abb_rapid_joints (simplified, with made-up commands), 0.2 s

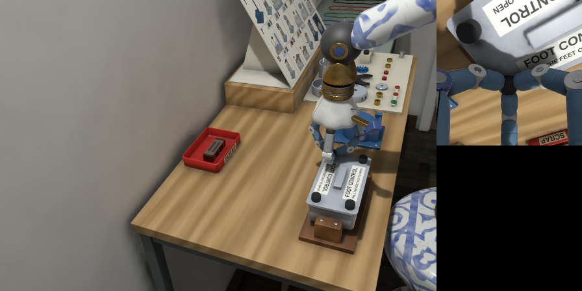R joints 5 -6 11 126 1 59 -25, 358 34 80, 0 0 -100, 87 50 0, 12, tips 0 -14 132, 12 7 132, -12 7 132. Torso joints 415. Base. Camera 235 748 638, 39 -71 -59, -90 -42 -10
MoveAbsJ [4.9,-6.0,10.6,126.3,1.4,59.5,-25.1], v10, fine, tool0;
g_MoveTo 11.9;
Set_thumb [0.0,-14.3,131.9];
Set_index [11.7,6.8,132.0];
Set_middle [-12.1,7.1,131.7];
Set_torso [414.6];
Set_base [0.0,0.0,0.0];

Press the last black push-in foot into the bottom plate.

MoveAbsJ [4.8,-5.5,10.6,126.8,1.3,58.5,-25.0], v10, fine, tool0;
g_MoveTo 0.0;
Set_thumb [0.0,4.7,116.9];
Set_index [-13.8,-8.2,104.0];
Set_middle [12.4,-7.4,106.7];
Set_base [0.0,0.1,0.0];
